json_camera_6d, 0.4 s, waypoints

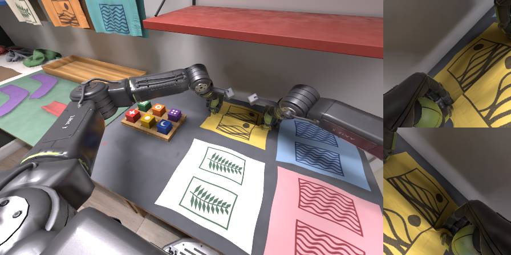R 280 0 585, 0 71 71, 29 -68 67, 0, tips 16 46 121, 21 59 125, 4 59 124, -12 56 122, -27 58 109. L 97 -65 649, 1 70 71, -61 57 -55, 0, tips 15 -48 120, 20 -60 125, 4 -56 123, -12 -55 121, -28 -57 109. Base. Head 25 45. Camera 428, 0 -71 -71
{"right": {"position": [0.280, 0.000, 0.585], "rotation": [-0.956, -0.207, 0.208, 0.293, -0.678, 0.674], "gripper": 0.000, "thumb": [0.016, 0.046, 0.121], "index": [0.021, 0.059, 0.125], "middle": [0.004, 0.059, 0.124], "ring": [-0.012, 0.056, 0.122], "little": [-0.027, 0.058, 0.109]}, "left": {"position": [0.097, -0.065, 0.649], "rotation": [0.791, 0.429, -0.436, -0.611, 0.567, -0.552], "gripper": 0.000, "thumb": [0.015, -0.048, 0.120], "index": [0.020, -0.060, 0.125], "middle": [0.004, -0.056, 0.123], "ring": [-0.012, -0.055, 0.121], "little": [-0.028, -0.057, 0.109]}, "base": [0.000, 0.000, 0.000], "head": [0.437, 0.786]}

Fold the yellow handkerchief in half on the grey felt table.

{"right": {"position": [0.280, 0.001, 0.585], "rotation": [-0.956, -0.205, 0.209, 0.293, -0.683, 0.669], "gripper": 0.000, "thumb": [0.018, 0.066, 0.111], "index": [0.020, 0.044, 0.119], "middle": [0.004, 0.052, 0.121], "ring": [-0.012, 0.055, 0.122], "little": [-0.027, 0.057, 0.109]}, "left": {"position": [0.097, -0.064, 0.650], "rotation": [0.795, 0.425, -0.433, -0.607, 0.577, -0.547], "gripper": 0.000, "thumb": [0.019, -0.066, 0.111], "index": [0.020, -0.043, 0.119], "middle": [0.004, -0.052, 0.122], "ring": [-0.012, -0.055, 0.121], "little": [-0.028, -0.056, 0.109]}, "base": [0.000, 0.000, 0.000], "head": [0.437, 0.787]}
